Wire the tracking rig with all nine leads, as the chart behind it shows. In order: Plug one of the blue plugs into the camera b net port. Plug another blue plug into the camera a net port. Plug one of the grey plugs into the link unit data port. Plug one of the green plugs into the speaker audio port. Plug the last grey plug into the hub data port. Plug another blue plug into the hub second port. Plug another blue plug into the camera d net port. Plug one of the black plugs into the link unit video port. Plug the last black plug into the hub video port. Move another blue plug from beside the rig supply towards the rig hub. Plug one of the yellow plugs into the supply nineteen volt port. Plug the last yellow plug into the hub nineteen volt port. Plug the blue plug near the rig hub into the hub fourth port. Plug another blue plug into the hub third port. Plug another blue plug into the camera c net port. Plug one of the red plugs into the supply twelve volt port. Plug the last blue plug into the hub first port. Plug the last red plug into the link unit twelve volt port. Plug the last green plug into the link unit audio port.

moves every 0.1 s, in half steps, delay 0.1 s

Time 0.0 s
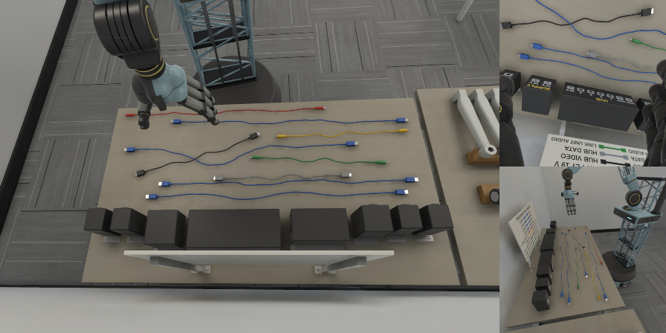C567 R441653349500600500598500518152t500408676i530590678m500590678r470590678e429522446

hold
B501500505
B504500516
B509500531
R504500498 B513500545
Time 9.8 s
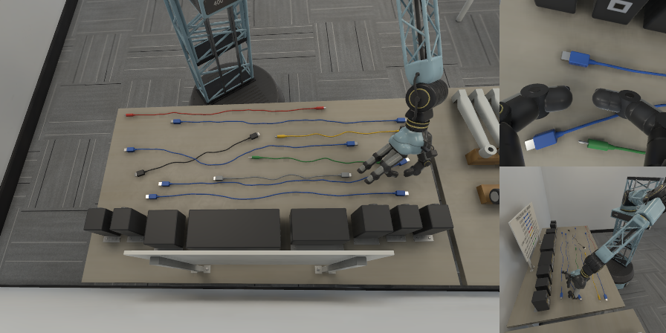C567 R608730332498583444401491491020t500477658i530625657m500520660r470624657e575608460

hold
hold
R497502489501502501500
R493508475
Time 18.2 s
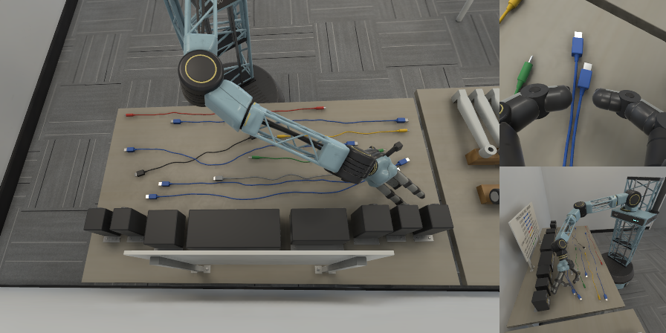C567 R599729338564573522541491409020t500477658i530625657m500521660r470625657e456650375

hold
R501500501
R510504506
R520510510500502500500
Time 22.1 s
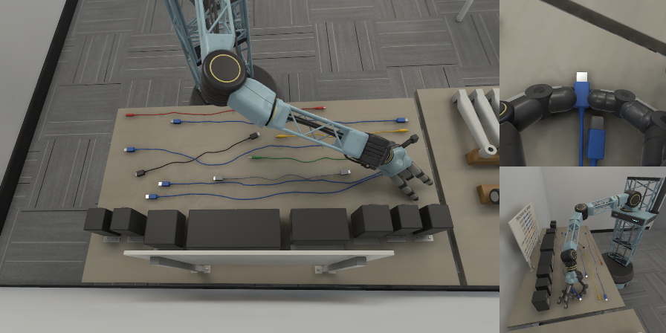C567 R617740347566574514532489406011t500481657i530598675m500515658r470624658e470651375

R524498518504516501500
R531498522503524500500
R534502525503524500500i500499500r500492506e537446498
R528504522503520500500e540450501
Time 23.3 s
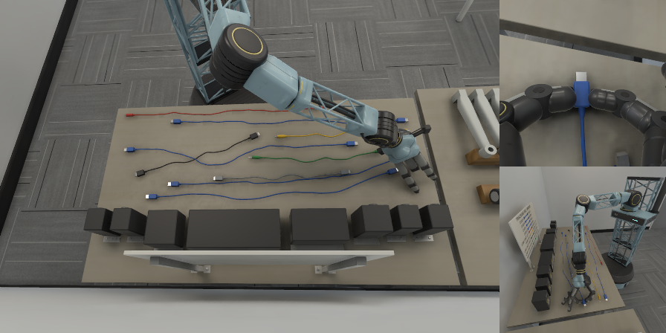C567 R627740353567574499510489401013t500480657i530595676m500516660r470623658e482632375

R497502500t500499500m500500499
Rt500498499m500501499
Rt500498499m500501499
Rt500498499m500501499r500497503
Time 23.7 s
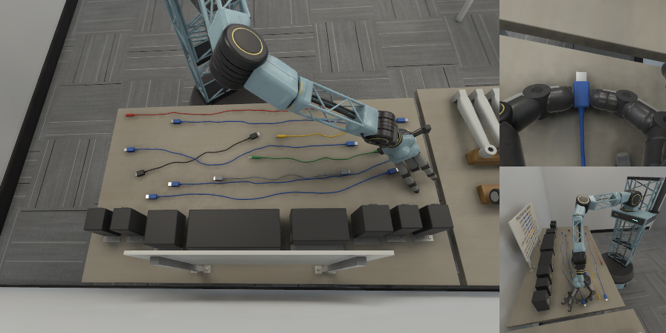C567 R627740353567574499510490401015t500479657i530595676m500517659r470623658e482633375

Rt500499500
Rr500495504
hold
Rr500495504
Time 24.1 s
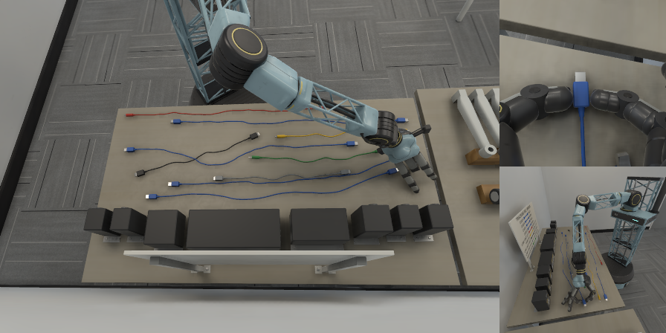C567 R627740353567574499510489401018t500477657i530595676m500518658r470623659e482633375

Rt500501500r500496503
Rr500495503
R499500501r500495504
R497488500r500494504
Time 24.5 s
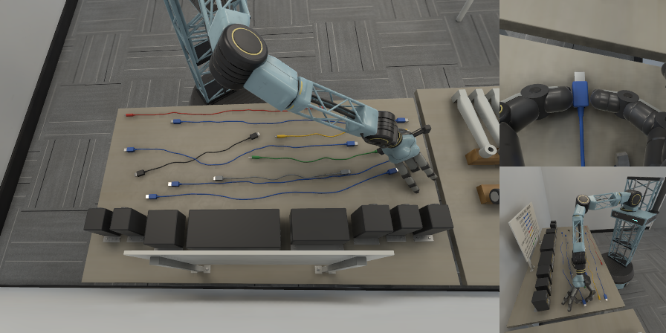C567 R627740353567574499510489401017t500478657i530595676m500518658r470622659e482633375

R490472496
R465464482501494499500r500497502
R439464467501488499500t500500501i500514493m500501501r500503498e416534489
R417474455503486500500i500520489r500507495e396550493
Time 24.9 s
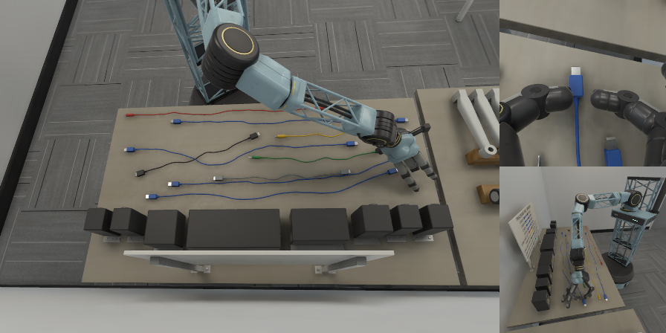C567 R622734351567574501513490401017t500478657i530595676m500518658r470617663e477631374

R414480455501484501500t500499501i500522486m500502502e405550498
R421486459500486500500i500516489r500504497
R433490464501488499500i500511491r500502498
R452494473
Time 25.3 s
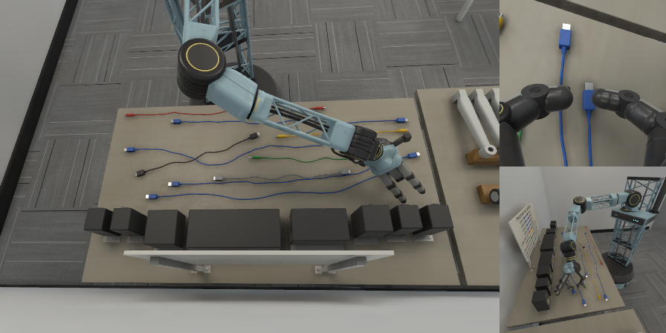C567 R604730342567574508523490403019t500477658i530620661m500520660r470624658e458640373

R469496483501496501500i500502498
R485498492i500503497
Ri500503497
Ri500503497
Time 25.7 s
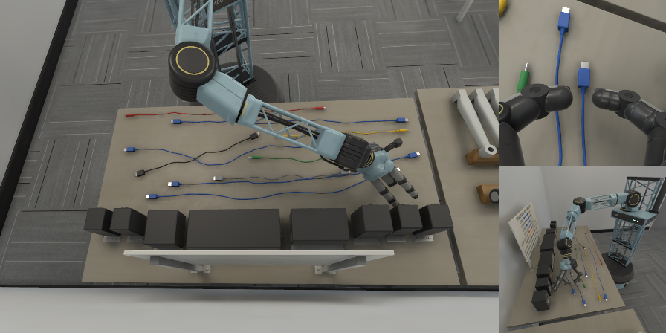C567 R599729339566574511525491404020t500477658i530620662m500520660r470624657e451642374

Ri500503497
Ri500503497
Ri500503497
R500500503499502499500
R498500506499508499500
R495500506500512500500e487484499
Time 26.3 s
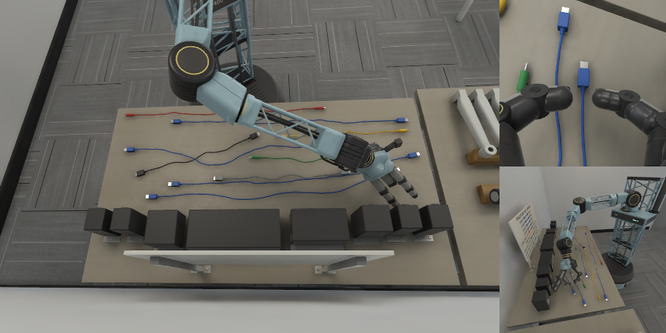C567 R599729339567574510525490404020t500477658i530616665m500520660r470624657e451641374

R495500503501510499500i500506495e490488499
R499500499501506499500
R499498499500504500500
Ri500505496
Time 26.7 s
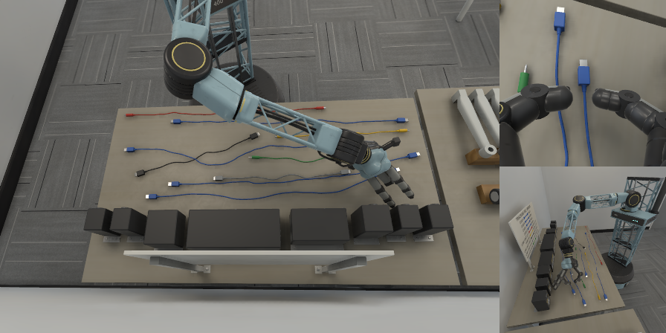C567 R598729339568573505518491402020t500477658i530617663m500520660r470624657e449638373

Ri500505496
Ri500505496
R504504498i500504496
R507510498
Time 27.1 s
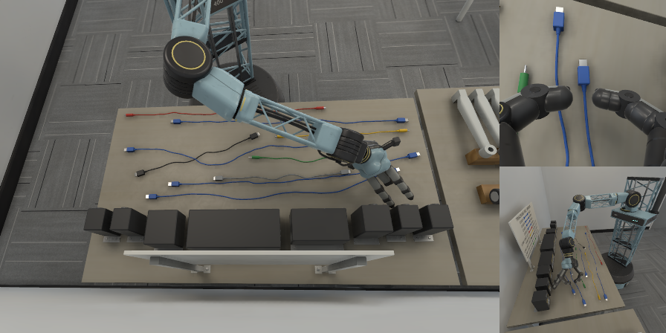C567 R598729339568574505517491402020t500477658i530622660m500520660r470624657e449637373

R514522496
R521534495
R522540493e527538503
R515538495e517536505
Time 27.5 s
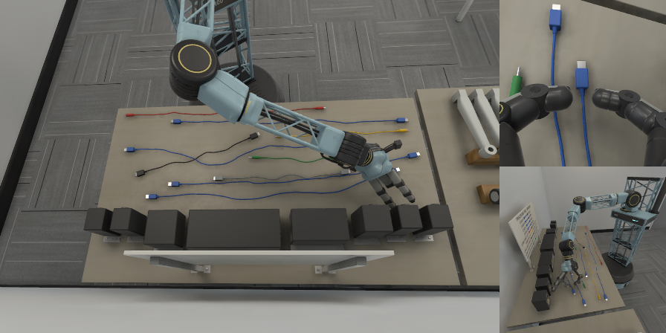C567 R601734338568574505517491402020t500477658i530624657m500520660r470624657e453641373

R507530498500500500500
R501520499
R500512500r500501500
hold
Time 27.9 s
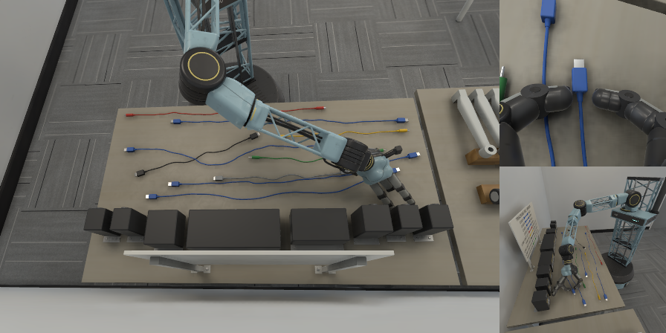C567 R603740338568573505517490402020t500477658i530624657m500520660r470625656e456647374

R499506499501500501500r500498502
Rt500503501m500496500r500498502
Rt500505501m500495500
Rt500505500m500495500
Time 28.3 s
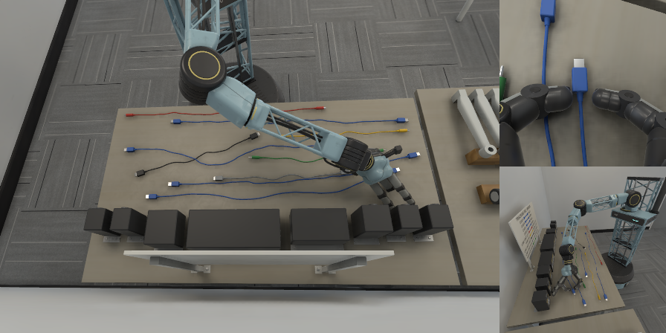C567 R603740338567574505517490402019t500477658i530624657m500520660r470626656e457647374

Rt500504500m500495500
Rt500504500m500495500
Rm500495500
Rt500502499i500499501m500494497
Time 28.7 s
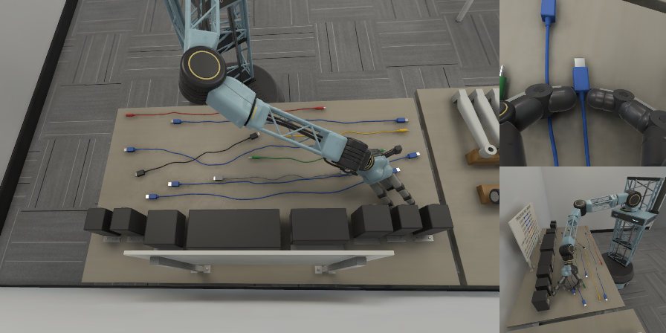C567 R603740338567574505517490402010t500481658i530624657m500514661r470626656e457646374

R500506500t500509495i500494505m500485491r500495504
Rt500514491i500493506m500476484r500491507
Rt500516491i500492506m500475483r500492507
Ri500492506m500474483
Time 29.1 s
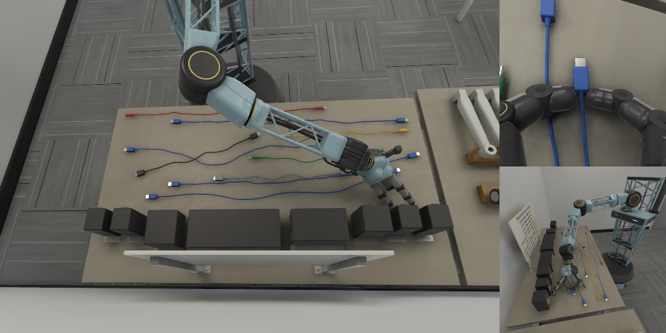C567 R603740337567574504517490402009t500481658i530620661m500514661r470625657e457646374

Rt500516490i500492506r500493506
R500506503t500517490i500492505
Ri500492505r500493506
Ri500492505r500493506
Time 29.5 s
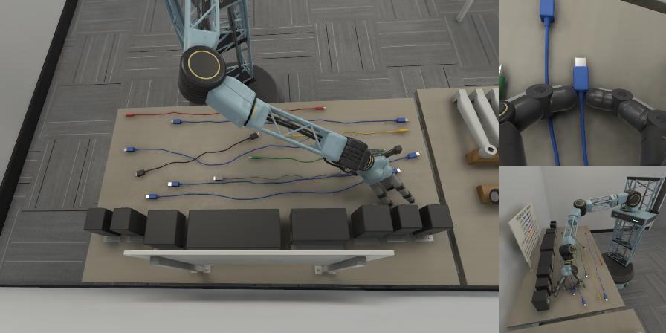C567 R603740337567574504517489402009t500481659i530611668m500514661r470623658e457646374

Ri500492505
Ri500492505
Ri500492504r500492506
hold
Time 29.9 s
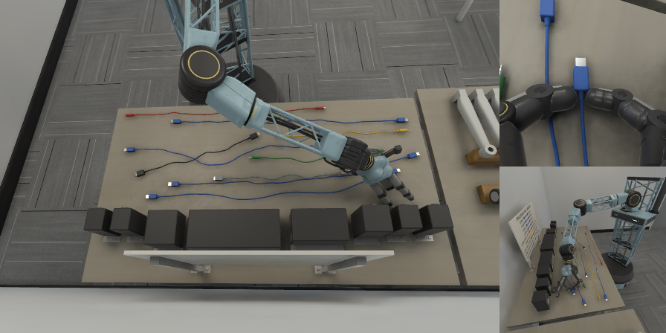C567 R603740337567574504517489402009t500482659i530600674m500514661r470623658e457646374

hold
R499506501
R497506500
hold
hold
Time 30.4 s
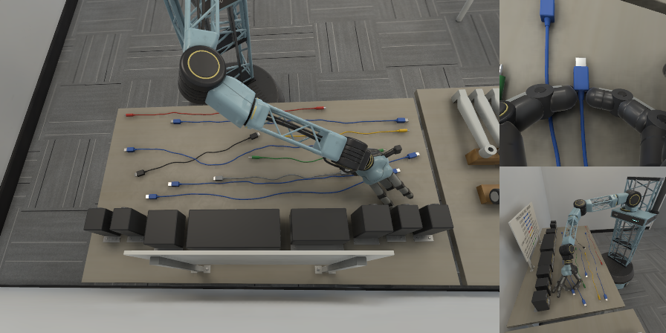C567 R603740337567574504517489402009t500482659i530596676m500514661r470622659e456646374

hold
R499502501i500499500m500473482r500492506
R499498501
R499492501
R499486501r500492506
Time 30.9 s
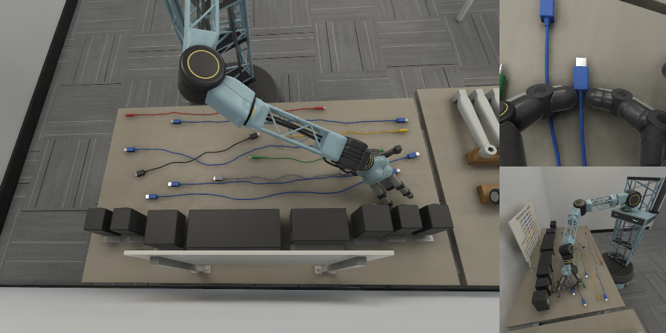C567 R602740337567574504518489402009t500481659i530595676m500513661r470620661e456645374

R499476499503502500500r500492506
R500470494503506500500t500516490i500499501m500476484r500492505
R501474493503516500500t500513492i500497501m500481488r500492505e501456496
R501484496503528500500t500510494m500485491r500492505e512426495
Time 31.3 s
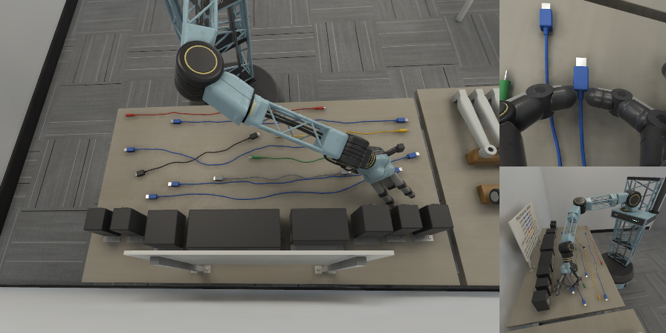C567 R602734336567574501511491401009t500481659i530594676m500513661r470609669e456639373

R498490496501530501500i500499501m500484491r500492505
R498492496500524500500t500512493i500501500m500482489r500492505
R500498497500516500500t500514492i500502500m500480488r500491504
R500498497500512500500t500515491i500501499m500477486r500493503
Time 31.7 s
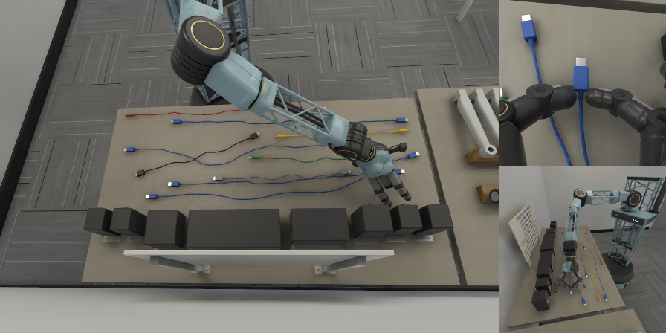C567 R602733335567574490494492401009t500481659i530593677m500513661r470600674e461624373

R499496499500512500500t500517489m500475483
R500498500501512501500t500518489m500474482
R500498497501512501500
R500504500501512501500
